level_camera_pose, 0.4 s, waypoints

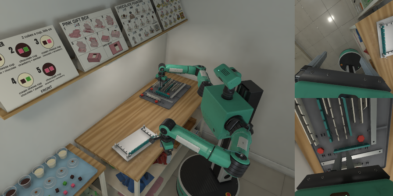R 164 1225 1899, 0 100 -1, 81 -1 -59, 14. L 124 1010 845, 0 100 0, -25 0 97, 110. Base. Camera 1329, 1 59 81, 100 -2 0
R541806725500600499581499441014 L531752461500600500475500597110 B500500500

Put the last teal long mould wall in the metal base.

R548812754500600500582500443014
